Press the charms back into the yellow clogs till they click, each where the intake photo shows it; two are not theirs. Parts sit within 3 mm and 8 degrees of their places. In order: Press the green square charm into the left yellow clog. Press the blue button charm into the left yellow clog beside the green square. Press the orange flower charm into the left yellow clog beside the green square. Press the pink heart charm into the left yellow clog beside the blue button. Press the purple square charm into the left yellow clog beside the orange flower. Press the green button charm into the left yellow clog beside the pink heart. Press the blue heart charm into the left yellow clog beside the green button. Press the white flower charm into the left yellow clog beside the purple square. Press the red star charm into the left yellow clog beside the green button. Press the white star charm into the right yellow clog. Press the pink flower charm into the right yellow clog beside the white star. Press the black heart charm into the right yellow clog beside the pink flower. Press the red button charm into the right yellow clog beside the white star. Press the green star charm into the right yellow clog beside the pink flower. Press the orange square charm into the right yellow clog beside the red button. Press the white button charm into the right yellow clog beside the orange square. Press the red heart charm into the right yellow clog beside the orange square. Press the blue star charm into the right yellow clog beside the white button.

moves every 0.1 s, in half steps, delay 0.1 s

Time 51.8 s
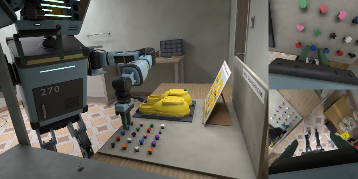C516 R422511404500600500422500437110e358491378 L483603448500600500462500407032e517527513

hold
L500500500500500500468
hold
hold
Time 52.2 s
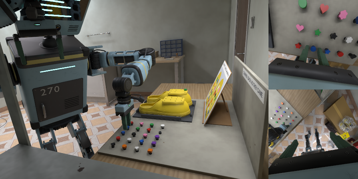C516 R422511404500600500422500437110e358491378 L483604448500600500462500407023e517527513

hold
hold
hold
L500488500
L503472500
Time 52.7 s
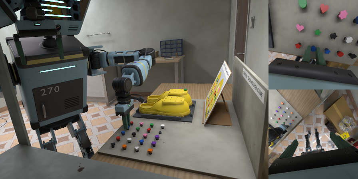C516 R422511404500600500422500437110e358491378 L483604448500600500462500407017e517527513

L511452506
L523436516
L544430529
L562432541e505468569
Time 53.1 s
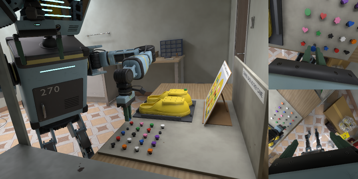C516 R422511404500600500422500437110e358491378 L486592450500600499462499407017e518523517

L574442549e503474581
L581452552e499484580
L585460555
L586466556501500498500
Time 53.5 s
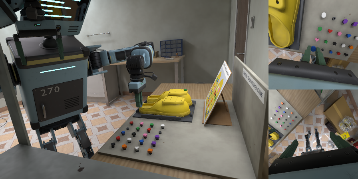C516 R422511404500600500422500437110e358491378 L502580461499600499462499407017e519518534

L588474557
L590478557
L592480558
L589482559
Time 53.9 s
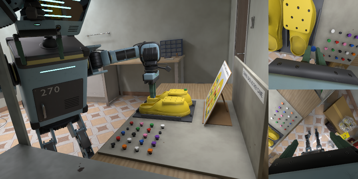C516 R422511404500600500422500437110e358491378 L524574475499600500462499408017e516519551

L589486559e490498541
L591490560
L592492558
L592496558501498498500
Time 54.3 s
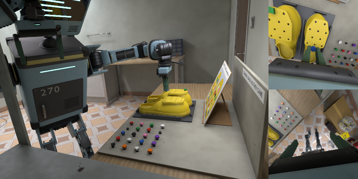C516 R422511404500600500422500437110e358491378 L541572486499600499462499408017e514519557

L590498557
L588502557
L579508552
L567512545
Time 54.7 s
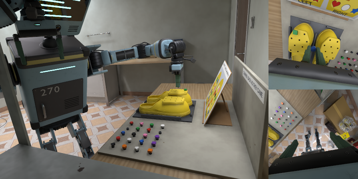C516 R422511404500600500422500437110e358491378 L562572500499600500463499407017e513521559

L547514528
L528514516
L512508507
hold
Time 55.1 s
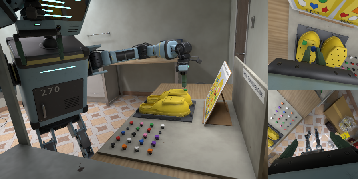C516 R422511404500600500422500437110e358491378 L569574504499600500463500407017e514521558

hold
hold
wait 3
L500514497
L500526497
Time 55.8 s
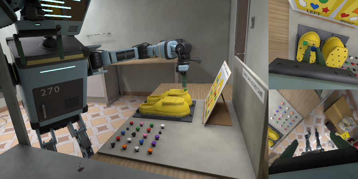C516 R422511404500600500422500437110e358491378 L569575504500600500463500407017e514522558

L500530497
L500524500
L500518500
L500512500e500494500
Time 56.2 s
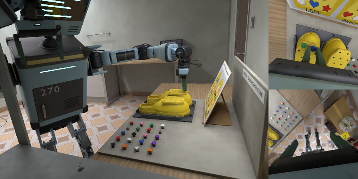C516 R422511404500600500422500437110e358491378 L569580504500600500463500407017e514523558

L500510500
L500506500
L500506500
hold
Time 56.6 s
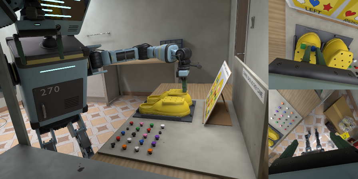C516 R422511404500600500422500437110e358491378 L569582504500600500463500407017e514522558

hold
L500512500
L500520500
L497526500
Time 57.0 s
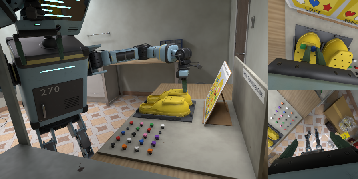C516 R422511404500600500422500437110e358491378 L569582504501600499463499407017e514522558

L496532502
L496532502
hold
hold
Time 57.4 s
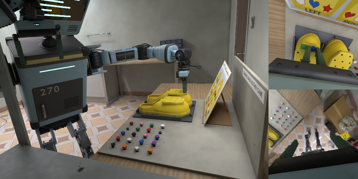C516 R422511404500600500422500437110e358491378 L569583504502600499463500407018e514523558

L496516502
L496502502
L496498502
L494496501502500501510
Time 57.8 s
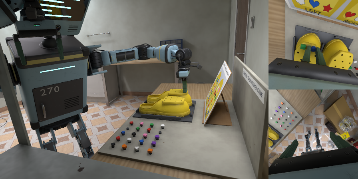C516 R422512403500600500422500437110e358491378 L569583504500600500463500407017e514523558

L497496500500500500504
L500496500
L502490501
L498478496
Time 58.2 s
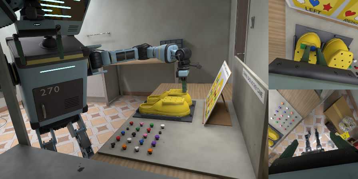C516 R422511404500600500422500437110e358491378 L568582504500600500463500407021e514523558

L479472478
L461474457500502500510
L445484438
L432492425
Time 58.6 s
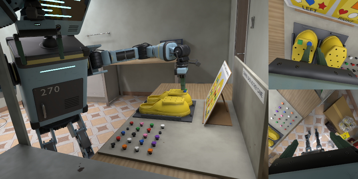C516 R422511404500600500422500437110e358491378 L564577499500600500462500407023e514521558

L427500421
L427504421e511488465
L427506421
L426506420
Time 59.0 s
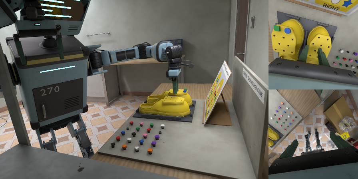C516 R422511404500600500422500437110e358491378 L550576483500600500462500407031e516520552

L427508421
L427512421
L427512421e507492438
L427514421e505492431
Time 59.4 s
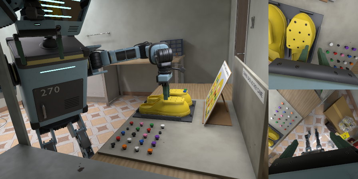C516 R422511404500600500422500437110e358491378 L532578464501600500462500407031e518518537

L429514420e502494429
L429516423500500503500e499498423
L429514423
L429518423
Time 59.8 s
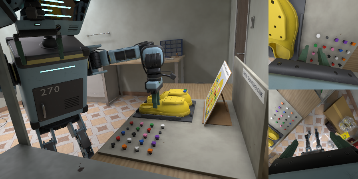C516 R422511404500600500422500437110e358491378 L519581449500600500462500407031e518518525

L429520423
L427522421
L429524423e475506411
L429524423
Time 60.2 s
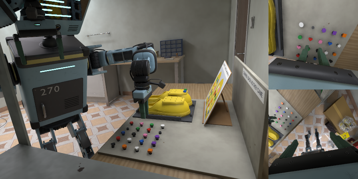C516 R422511404500600500422500437110e358491378 L501586430500600501462501407031e514519502

L431528424
L434532427
L440536437
L453538450
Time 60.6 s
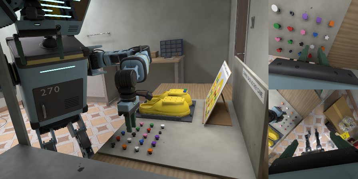C516 R422511404500600500422500437110e358491378 L487592414500600501462501407031e506524485

L470534467
L487526484
L497514495
hold
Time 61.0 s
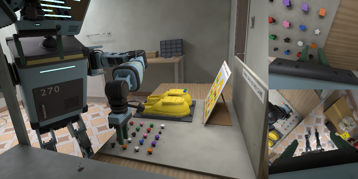C516 R422511404500600500422500437110e358491378 L482598408500600500462501407031e502527480

hold
hold
hold
L502508501
L502518501
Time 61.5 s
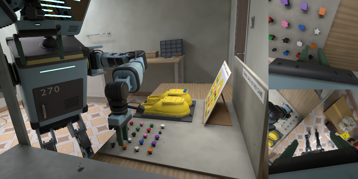C516 R422511404500600500422500437110e358491378 L482599408500600500462500407031e502527480

L502520501
L501516498
L500510500
L500506500
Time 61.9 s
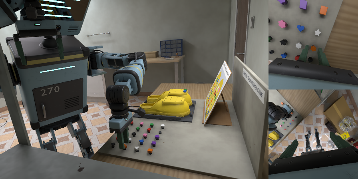C516 R422511404500600500422500437110e358491378 L482603408500600500462500407031e502529479

L500504500
L500502500
hold
L500498500500500500468
hold
